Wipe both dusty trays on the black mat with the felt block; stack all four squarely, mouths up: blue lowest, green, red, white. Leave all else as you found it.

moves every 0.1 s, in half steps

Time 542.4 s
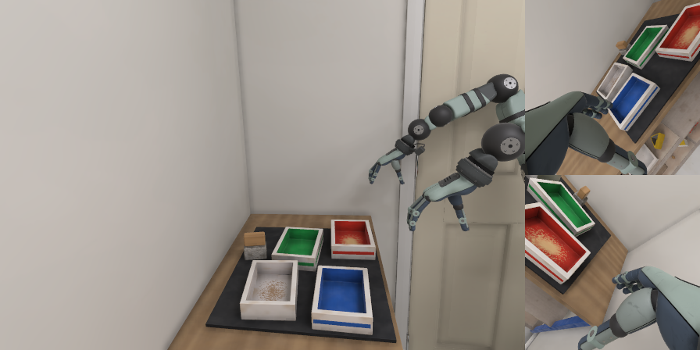C516 R597595539500600500405499533081t513490603i518589604m503590605r489590602e688522537 L582581417501600501595500468081t513510603i518411604m503411605r489410602e664518432

R502498500 L502498498
R502494498 L502494500
R502482498e498484500 L502482500e498484500
R502466498e496466500 L502468500e496466500
R502452500e498456500 L502454498e498456500
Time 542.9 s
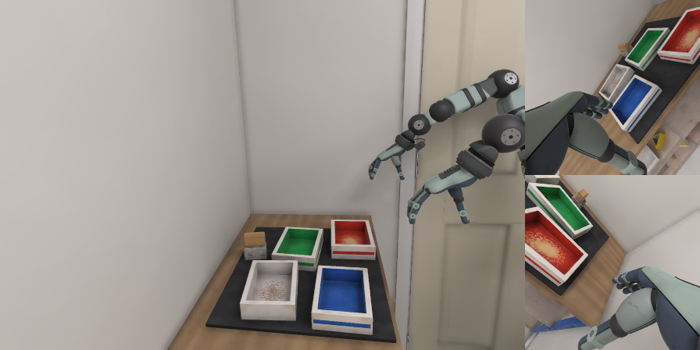C516 R597590539500600500405500533081t513490603i518589604m503590605r489590602e688519537 L582576417501600501595499468081t513510603i518411604m503411605r489410602e665514432

R502444500e500456498 L504446498e500456498
R502450500e500458498 L502450498e500458498
R502456498e498460500 L502454498e498458498
R502462498e496460500 L502460500e496460500
R502458498e496460500 L502458500e498460502
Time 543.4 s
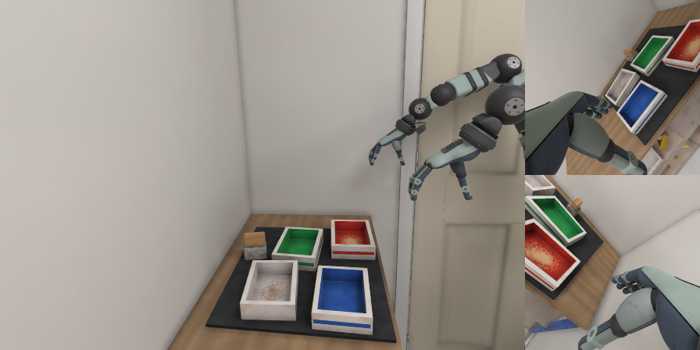C516 R597577539500600500405500533081t513490603i518589604m503590605r489590602e688507537 L582564417501600501595499468081t513510603i518411604m503411605r489410602e665503431

R502460500e496460500 L502460500e496460500
R502460500e496460502 L502462498e496460500
R502470498e492462504 L502472498e492460502
R502484498 L502486498e494476502
Le496494502
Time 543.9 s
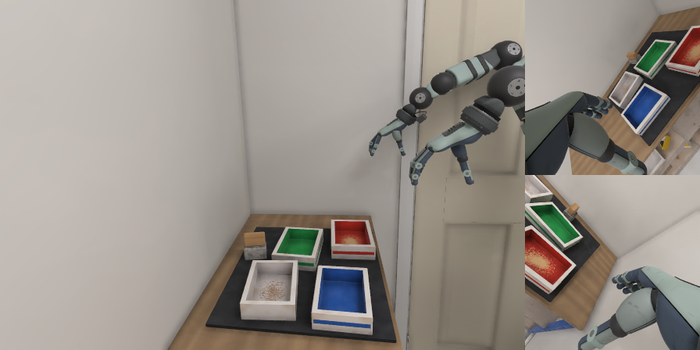C516 R597570539499600500405499533081t513490603i518589604m503590605r489590602e687497537 L582557417501600501595500468081t513510603i518411604m503411605r489410602e664493432

hold
hold
hold
hold
B503504502
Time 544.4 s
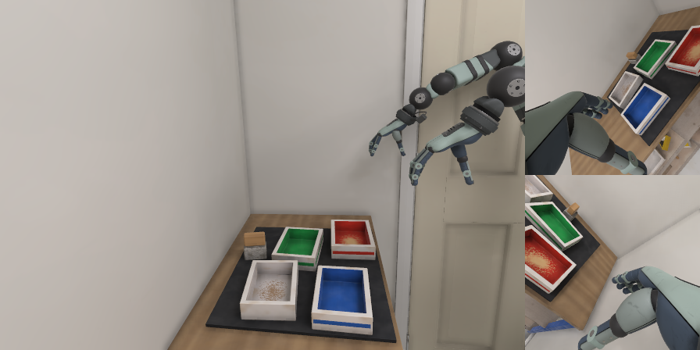C516 R597570539500600500405500533081t513490603i518589604m503590605r489590602e688498537 L582557417501600501595499468081t513510603i518411604m503411605r489410602e664493432

B509511507
B515520513
B522529518
B527537522
B532543526
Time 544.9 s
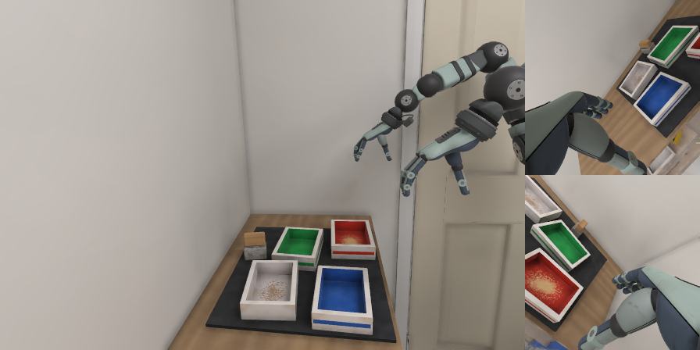C516 R580570525499600500404499528081t513490603i518589604m503590605r489590602e670498527 L572557402501600500596500473081t513510603i518411604m503411605r489410602e652493420

B535548529
B538551532
B539554533
B540554533
R502498496 B539554533
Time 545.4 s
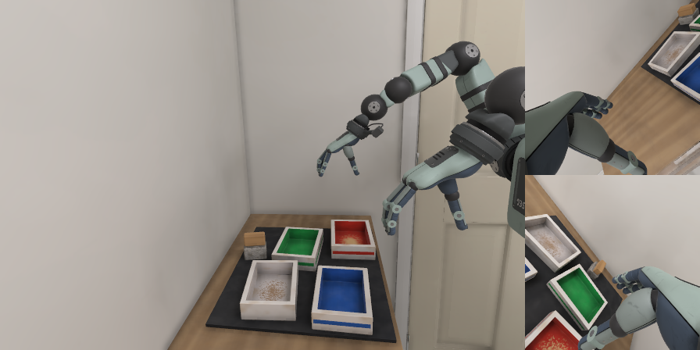C516 R541570485500600500401500515081t513490603i518589604m503590605r489590602e635498502 L549557362501600501599499485081t513510603i518411604m503411605r489410602e630493394

B537551532
L504498499 B534547529
B531542525
B526535521
B521527517
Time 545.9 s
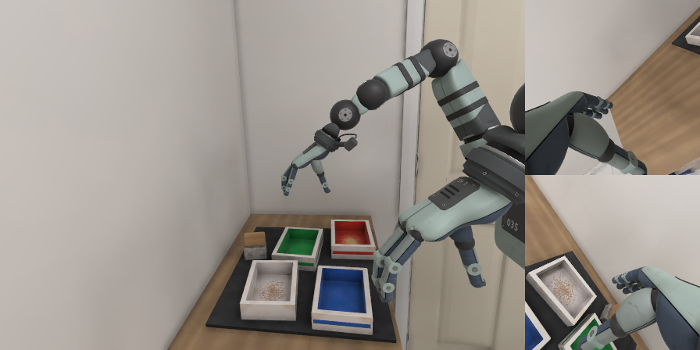C516 R516570450500600501400500505081t513490603i518589604m503590605r489590602e606497476 L535557329501600501600499495081t513510603i518411604m503411605r489410602e612493368

B515519513
B508511507
hold
hold
hold
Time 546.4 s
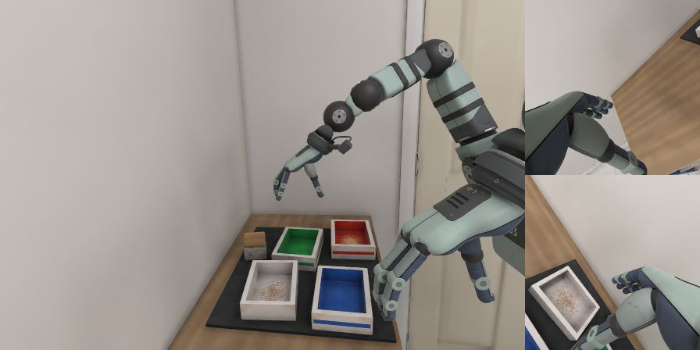C516 R512570445499600500400499503081t513490603i518589604m503590605r489590602e600497470 L534557324501600501600499497081t513510603i518411604m503411605r489410602e609493362

hold
hold
hold
hold
hold
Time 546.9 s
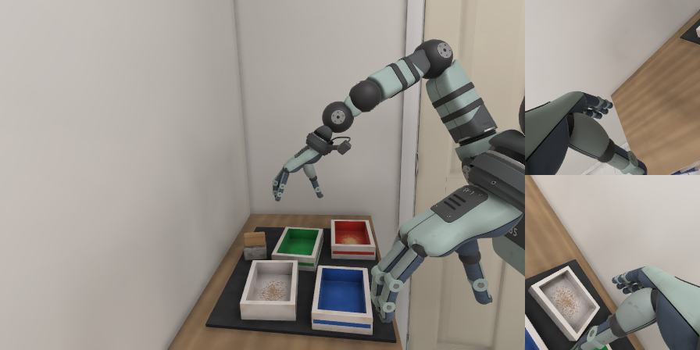C516 R512570445500600500400500503081t513490603i518589604m503590605r489590602e599498470 L533557324501600501600499497081t513510603i518411604m503411605r489410602e608493362

hold
hold
E494504
E473517
E441536
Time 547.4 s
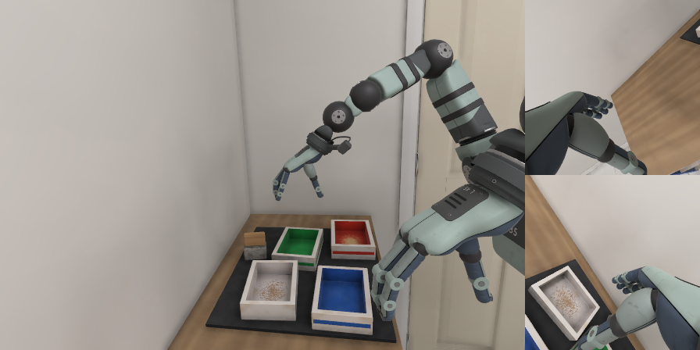C516 R512570445500600500400500503081t513490603i518589604m503590605r489590602e599498470 L534557324501600501600499497081t513510603i518411604m503411605r489410602e608493362

E407556
E381572
E368581
E370580
E387569
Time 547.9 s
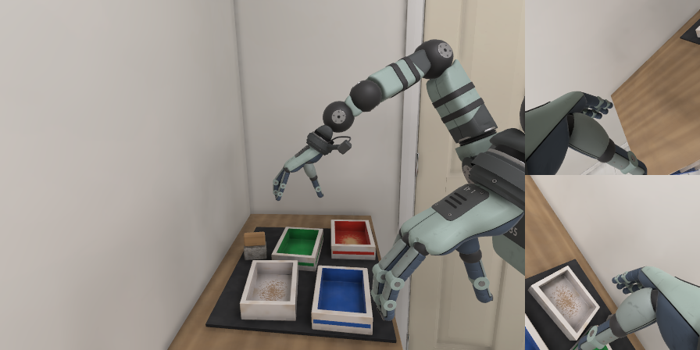C516 R512570445500600500400500503081t513490603i518589604m503590605r489590602e599498470 L534557324501600501600499497081t513510603i518411604m503411605r489410602e608493362

E418550
hold
hold
hold
hold
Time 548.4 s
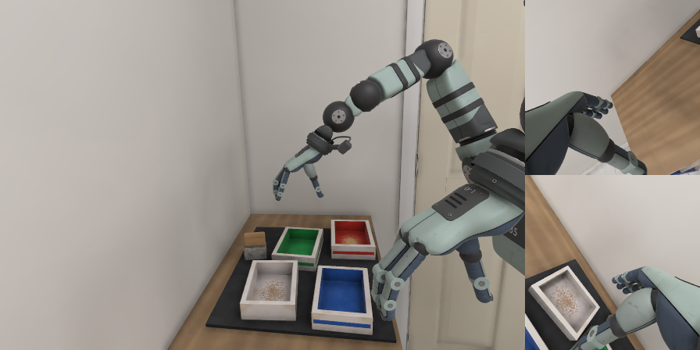C516 R512570445500600500400500503081t513490603i518589604m503590605r489590602e599498470 L534557324501600501600499497081t513510603i518411604m503411605r489410602e608493362

hold
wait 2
R493510515
R484524532
R474536549
R466546562
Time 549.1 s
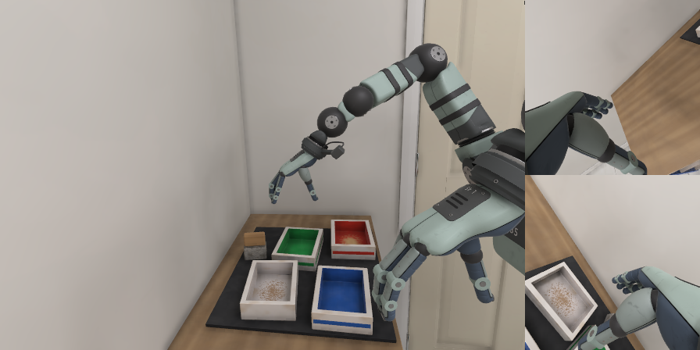C516 R509573449500600500400500503081t513490603i518589604m503590605r489590602e596500473 L534557324501600501600499497081t513510603i518411604m503411605r489410602e608493362

R461550568500498500500
R460552571
R462552570
R462552570
R461552568
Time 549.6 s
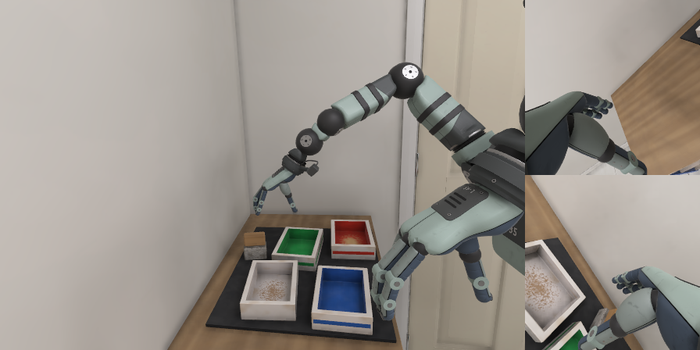C516 R497589470500600500400500503081t513490603i518589604m503590605r489590602e586510481 L534557324501600501600499497081t513510603i518411604m503411605r489410602e608493362

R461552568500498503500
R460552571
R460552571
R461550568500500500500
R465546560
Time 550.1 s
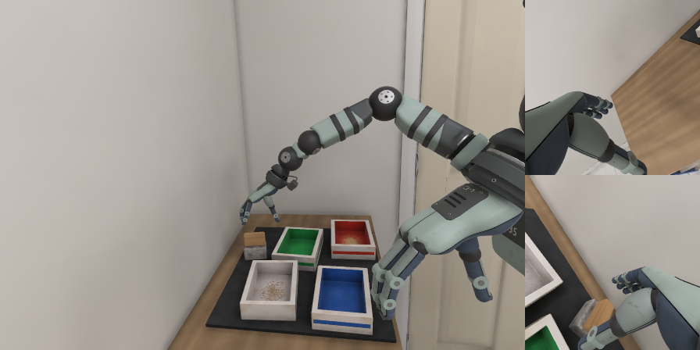C516 R486604490500600500400500502081t513490603i518589604m503590605r489590602e576525486 L534557324501600501600499497081t513510603i518411604m503411605r489410602e608493362

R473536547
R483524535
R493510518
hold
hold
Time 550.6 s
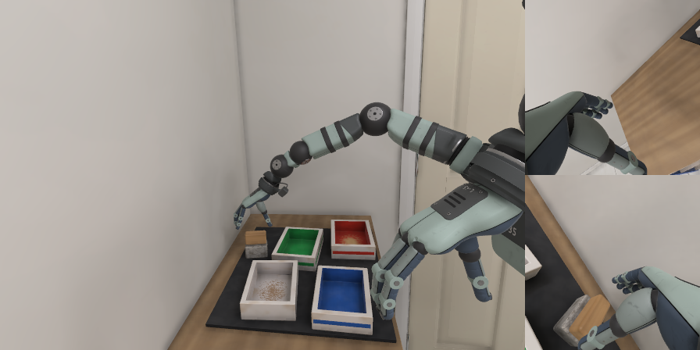C516 R482610498500600500400500502081t513490603i518589604m503590605r489590602e572533487 L534557324501600501600499497081t513510603i518411604m503411605r489410602e608493362

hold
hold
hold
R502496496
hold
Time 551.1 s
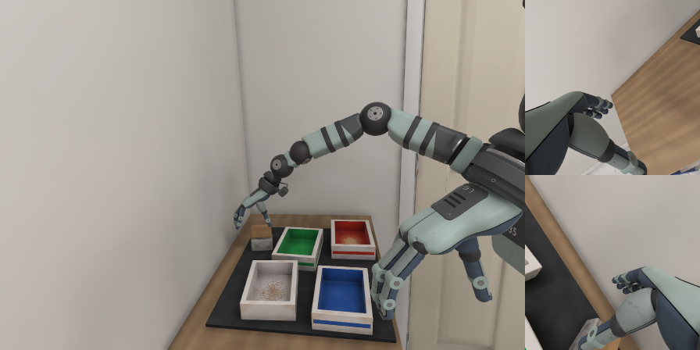C516 R482610498500600500400500502081t513490603i518589604m503590605r489590602e572533487 L534557324501600501600499497081t513510603i518411604m503411605r489410602e608493362

hold
hold
R509498513
R515498531
R522498546
R525500554
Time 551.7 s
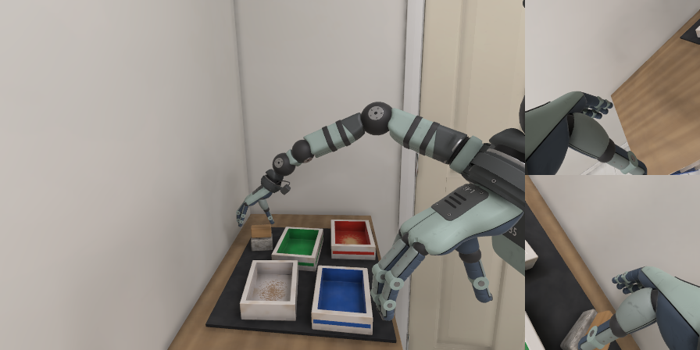C516 R484610504500600500400500502081t513490603i518589604m503590605r489590602e574533490 L534557324501600501600499497081t513510603i518411604m503411605r489410602e608493362

R521500549
R516498535
R510498517
hold
hold
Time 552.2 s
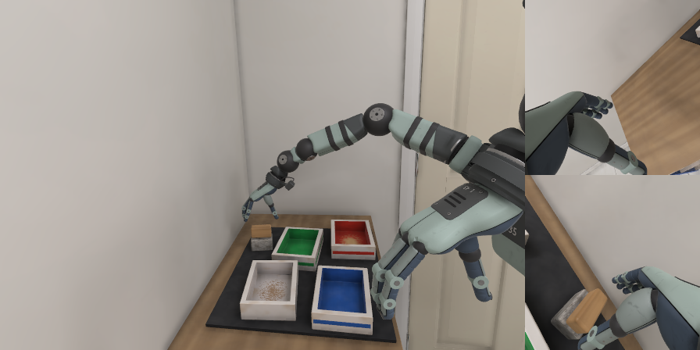C516 R487610512500600500400500502081t513490603i518589604m503590605r489590602e576535494 L534557324501600501600499497081t513510603i518411604m503411605r489410602e608493362

hold
R502516496t500502501i500498501m500498500r500498500
R500532497501502502500t500505501i500495501m500495500r500495500
R502544499t500504501m500495500r500495500
R502546499t500504500i500495500m500495500r500495500
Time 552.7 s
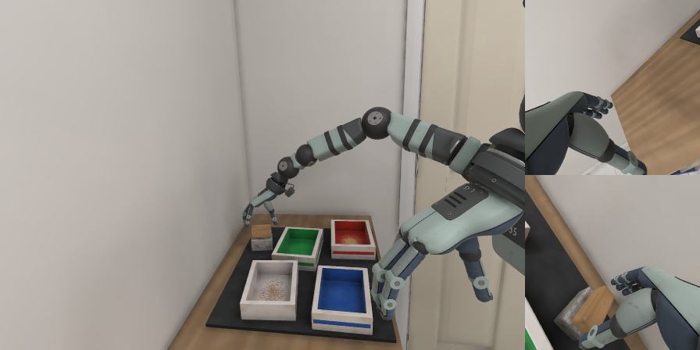C516 R487616512499600501400499503078t513494604i518584605m503585605r490585602e575538494 L534557324501600501600499497081t513510603i518411604m503411605r489410602e608493362

R503538498t500506500i500495500m500495500r500495500
R502524496i500495500m500495500r500495500
R502512496t500505500i500495500m500495500r500495500
Rt500506500i500495500m500495500r500495500
Rt500506500i500495500m500495500r500495500
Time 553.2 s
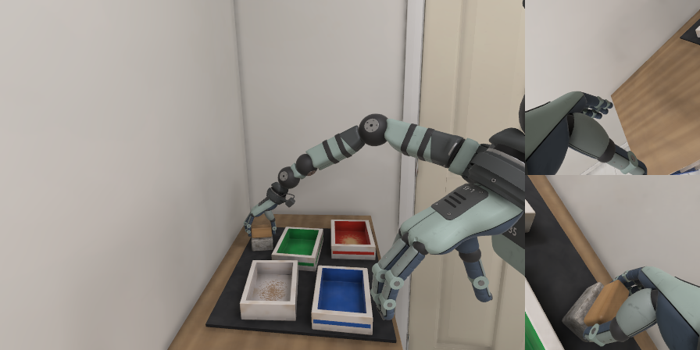C516 R487623512499600501400499503064t513501604i518577605m503578605r490578602e574542494 L534557324501600501600499497081t513510603i518411604m503411605r489410602e608493362

Rt500501500i500501500m500495500r500495500
Rt500509501i500495501m500498500r500496500
Rt500519500i500490501m500496500
Rt501527498i500486500m500494500
hold
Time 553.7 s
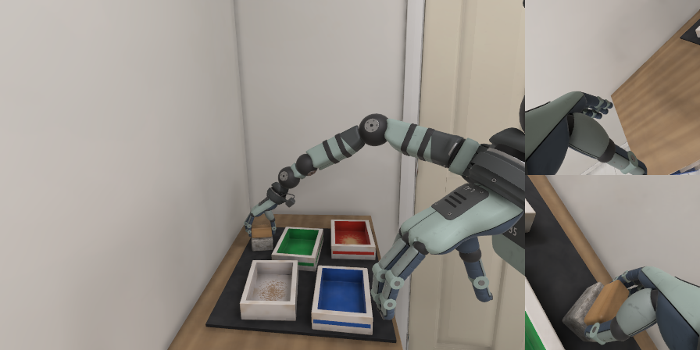C516 R487623512499600501400499503061t513503605i518577606m503577605r490572602e574542494 L534557324501600501600499497081t513510603i518411604m503411605r489410602e608493362

Rt501524498i499486500m500492500
Rm500492499
R503494498i499485500
R503474498
R502450499
R502430496500494500500
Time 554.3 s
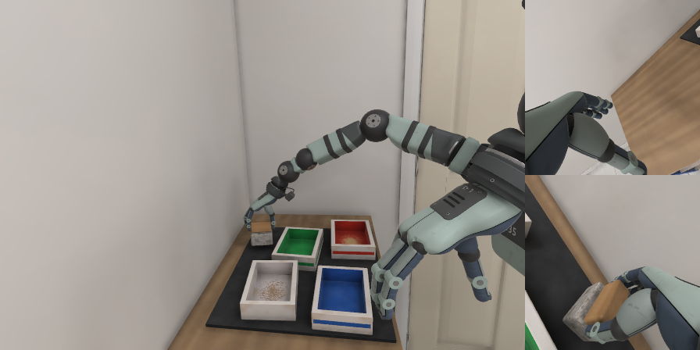C516 R487618512499600501400499503061t513504605i517577605m503577605r490572602e575539494 L534557324501600501600499497081t513510603i518411604m503411605r489410602e608493362

R504422492500488500500
R506430481500478500500
R506448468500468500500
R507468455500464500500
R509482448500464500500
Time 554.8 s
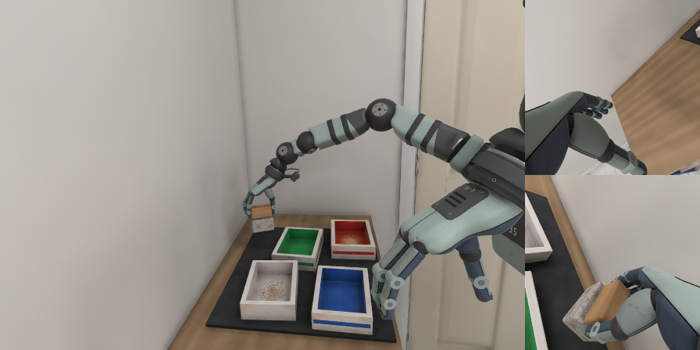C516 R488603505499600500403499477061t513504605i517577605m503577605r490572602e578532493 L534557324501600501600499497081t513510603i518411604m503411605r489410602e608493362

R510490443500464500500
R510496443500464500500
R510498443500466500500
R510500443500466500500
R509500441498464501500
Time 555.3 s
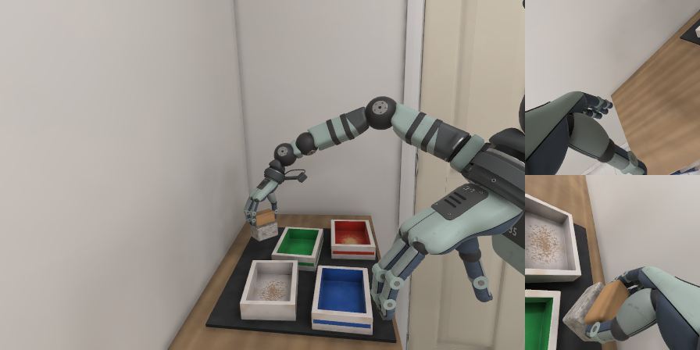C516 R490603490499600500416500447061t513504605i517577605m503577605r490572602e577530491 L534557324501600501600499497081t513510603i518411604m503411605r489410602e608493362

R510502443498464501500
R510502443500464500500
R510500443500464500500
R510500443500464500500
R510500443500466500500
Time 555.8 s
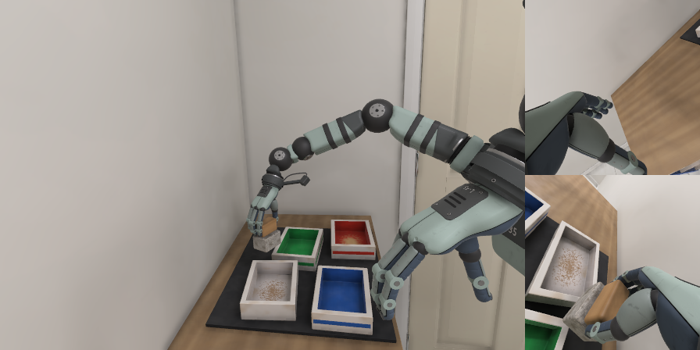C516 R492604475499600500438499421061t513504605i517577605m503577605r490572602e574531488 L534557324501600501600499497081t513510603i518411604m503411605r489410602e608493362

R509500444500466500500
R509500444500464500500
R510502443500464500500
R510504443500464500500
R510508446500466500500
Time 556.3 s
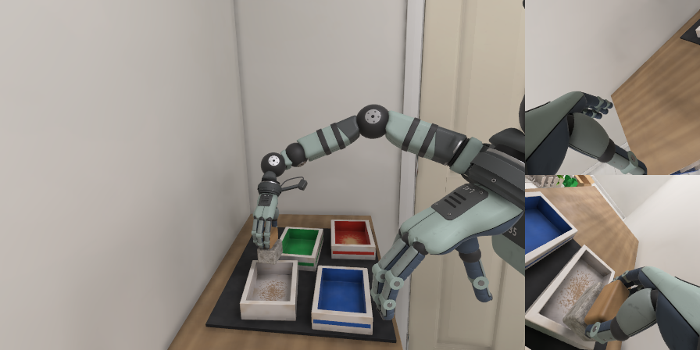C516 R494605460500600499467499405061t513504605i517577605m503577605r490572602e568534482 L534557324501600501600499497081t513510603i518411604m503411605r489410602e608493362

R509510451500468500500
R508514464500474500500
R506516478500482500500
R504508492500490500500
R503502498
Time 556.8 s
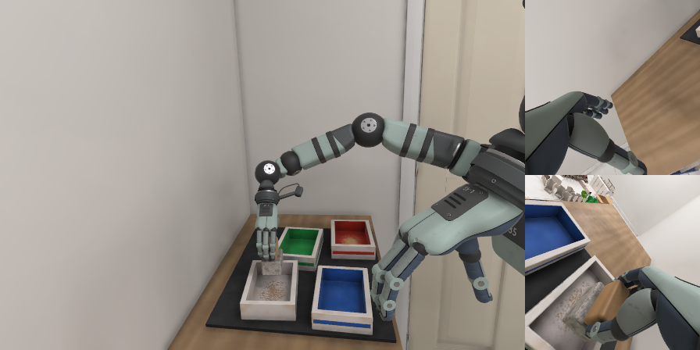C516 R494609453500600500485500401061t513504605i517577605m503577605r490572602e564539478 L534557324501600501600499497081t513510603i518411604m503411605r489410602e608493362

hold
hold
R504500499
R501516502
R500534503
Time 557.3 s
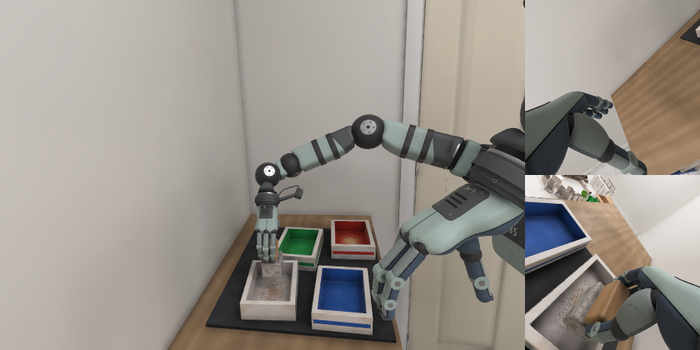C516 R494611454500600500485500401061t513504605i517577605m503577605r490572602e564540478 L534557324501600501600499497081t513510603i518411604m503411605r489410602e608493362

R501548504
R502552506
R503542508501502502500
R502526503
R491512492
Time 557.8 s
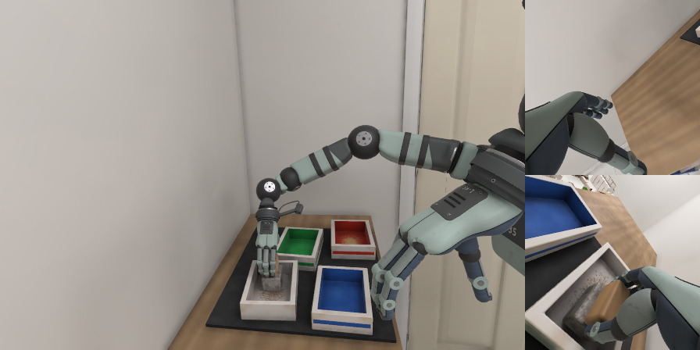C516 R494622455499600500484500401061t513504605i517577605m503577605r490572602e562547478 L534557324501600501600499497081t513510603i518411604m503411605r489410602e608493362

R482508479
R480506460
R487506442
R491504434
R497504435
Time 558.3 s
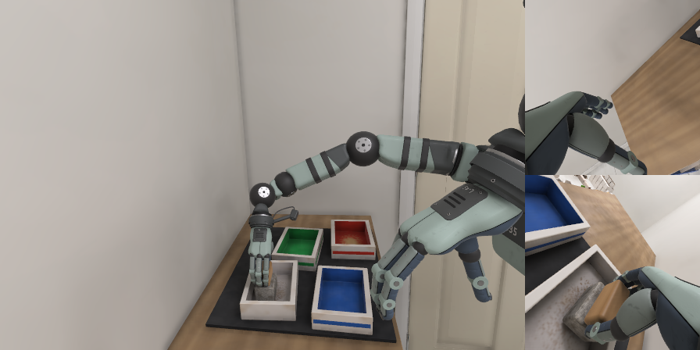C516 R489622443499600500484500401061t513503605i517576605m503577605r490572602e559550472 L534557324501600501600499497081t513510603i518411604m503411605r489410602e608493362

R510504446
R523504461
R532504486
R534502512
R528504539
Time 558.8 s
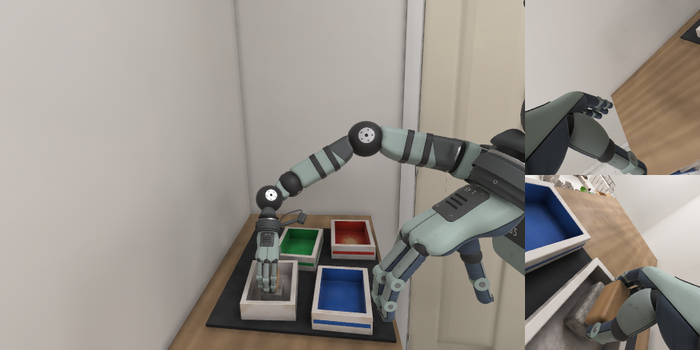C516 R494622438499600500484500401061t512504605i517577605m503577605r490572602e560543471 L534557323501600501600499497081t513510603i518411604m503411605r489410602e608493362

R519504556
R515504564
R509504563
R499504553
R487504537
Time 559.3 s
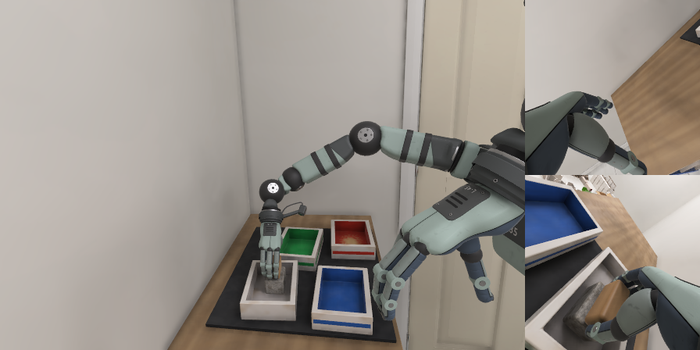C516 R495622453499600500484500401061t512504605i517577605m503577605r490572602e562545478 L534557324501600501600499497081t513510603i518411604m503411605r489410602e608493362

R477504512
R473504487
R480504463
R489504444
R494504435
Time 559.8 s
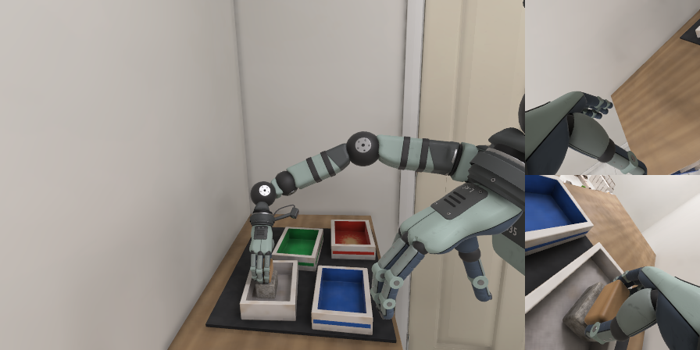C516 R490622447499600500484500401061t513503605i517576605m503577605r490572602e559550474 L534557324501600501600499497081t513510603i518411604m503411605r489410602e608493362

R499504434
R510502446
R519502461
R517504480
hold
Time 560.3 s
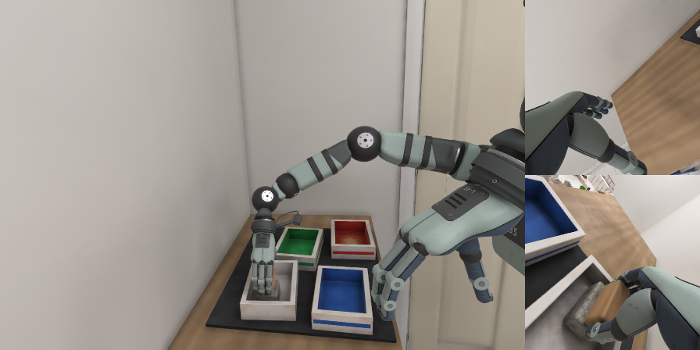C516 R491622437499600500484500401061t512504605i517577605m503577605r490572602e559546469 L534557324501600501600499497081t513510603i518411604m503411605r489410602e608493362

hold
hold
R505480496
R506456498
R506424501
R514412509
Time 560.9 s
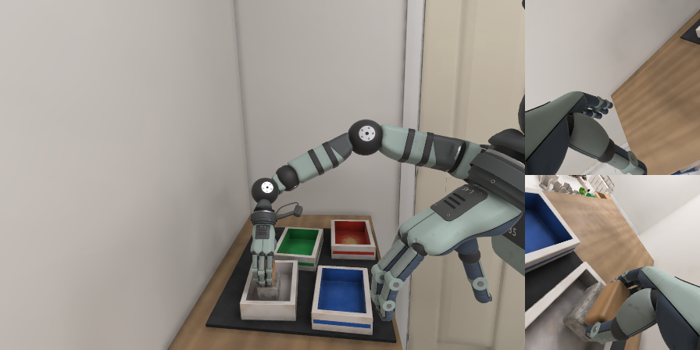C516 R492616436500600500484500401061t512504605i517577605m503577605r490572602e560541469 L533557324501600501600499497081t513510603i518411604m503411605r489410602e608493362

R537424530
R559450553
R571476567499502498500
R576494570
R576502570
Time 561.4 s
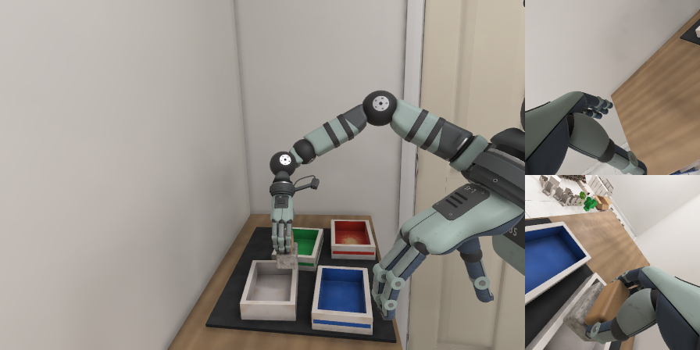C516 R506602450500600499483499401061t512504605i517577605m503577605r490572602e572524479 L534557324501600501600499497081t513510603i518411604m503411605r489410602e608493362

R576504570500502500500
R576504570
R576504570
R576504570
R576502570502502499500e550482531
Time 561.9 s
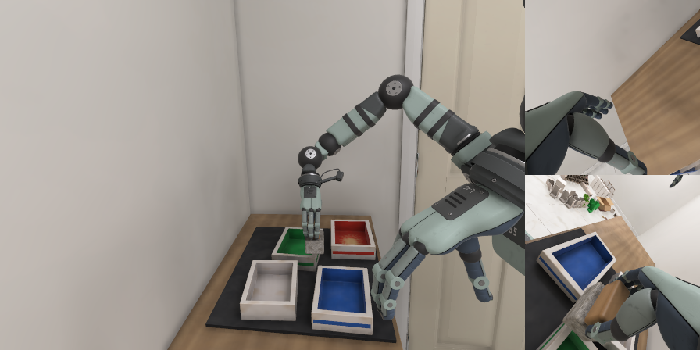C516 R526604470499600499482499402061t512504605i517577605m503577605r490572602e586516488 L534557324501600501600499497081t513510603i518411604m503411605r489410602e608493362

R576502570
R578504569
R577504568499502498500
R575504569
R573506568t503523498i500486500m500492500
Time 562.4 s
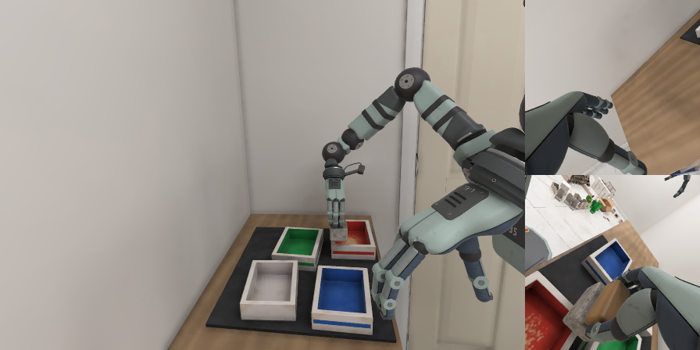C516 R547605490500600499480499402061t512504605i517577605m503577605r490572602e599512495 L534557324501600501600499497081t513510603i518411604m503411605r489410602e608493362

R568510562
R553518545502502499500
R533522528
R515514511
hold
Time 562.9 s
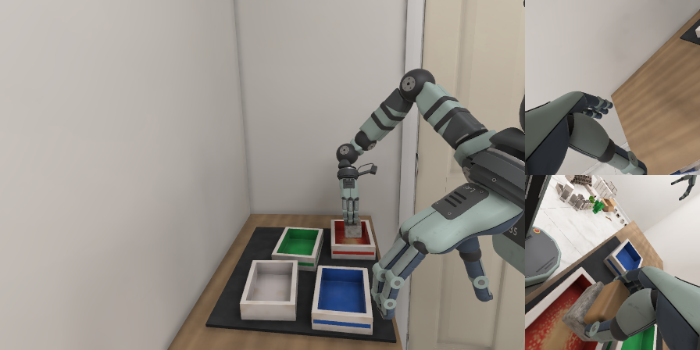C516 R558610501500600500479500402061t514504605i517577605m503577605r490572602e603514498 L534557324501600501600499497081t513510603i518411604m503411605r489410602e608493362

R503498498
Rt500523498
R502498499
R499510498501498502500
R498524497501496502500
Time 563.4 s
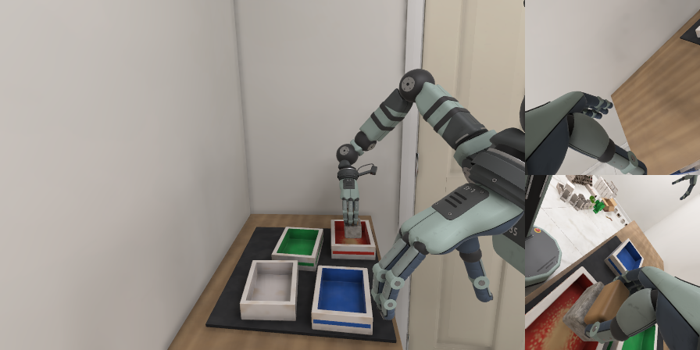C516 R558611501500600500480500402061t513504605i517577605m503577605r490572602e602514498 L534557324501600501600499497081t513510603i518411604m503411605r489410602e608493362

R497540492
R498548491
R500540493
R499526496
R493514508
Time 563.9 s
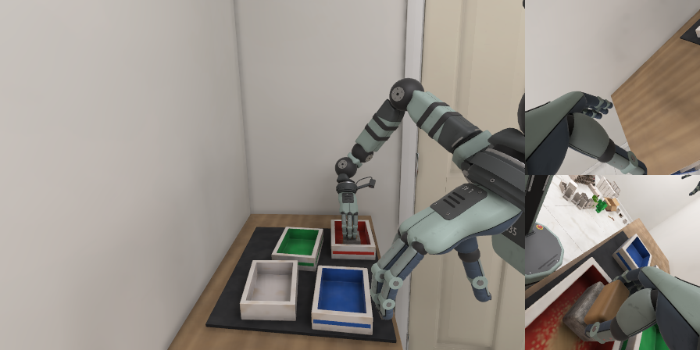C516 R557621500500600500481500402061t513504605i517577605m503577605r490572602e597520500 L534557324501600501600499497081t513510603i518411604m503411605r489410602e608493362

R487504522
R494504542
R504502556
R513502565
R518502561
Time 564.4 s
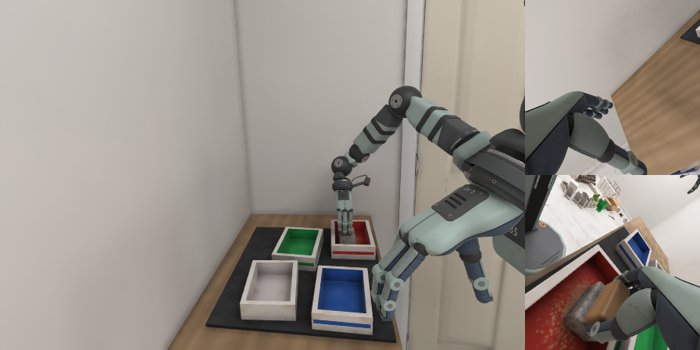C516 R556622511500600500481500402061t513504605i517577605m503578605r490572602e598526505 L534557324501600501600499497081t513510603i518411604m503411605r489410602e608493362

R526502545
R531502525
R532502499
R528502477
R515502457500500500500
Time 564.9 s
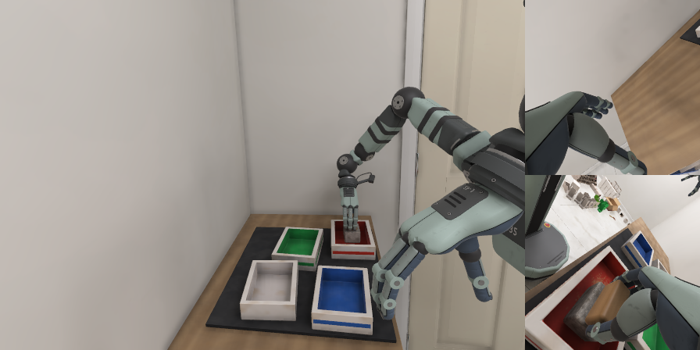C516 R563622516500600501481501402061t512504604i517577605m503577605r490572602e601525506 L534557324501600501600499497081t513510603i518411604m503411605r489410602e608493362

R499502441
R491502434
R490502435
R482500451
R476500471
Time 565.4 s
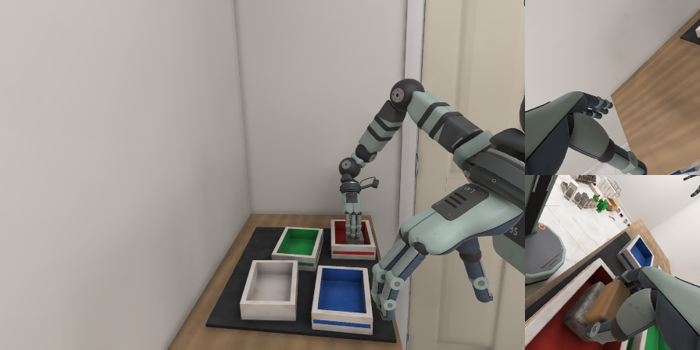C516 R561622502500600501481501402061t512504604i517577605m503577605r490572602e597520500 L534557324501600501600499497081t513510603i518411604m503411605r489410602e608493362

R473502497
R478502521
R494500542
R506502555
R513502562
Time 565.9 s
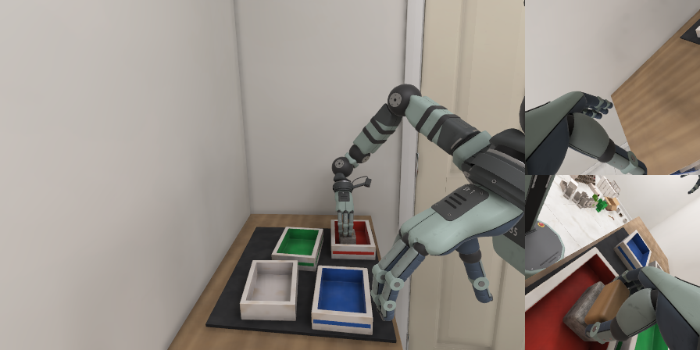C516 R556622508499600500481500402061t513504604i518577605m503577605r490572602e597524503 L534557324501600501600499497081t513510603i518411604m503411605r489410602e608493362

R517502560
R526502545
R530502528
R522502513
hold
